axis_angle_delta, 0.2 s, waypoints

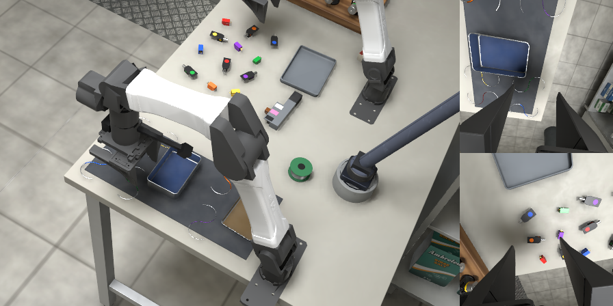R 398 -296 117, -2 2 -100, 2 100 2, 75. L 397 297 110, -3 0 -100, 2 100 0, 71. Camera -4 918 1231, 20 -55 -81, -87 -48 12

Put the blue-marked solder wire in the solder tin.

left position: 1.0 -0.1 -0.4; rotation: 0.01 -0.58 0.81 1.1; gripper: 5.3
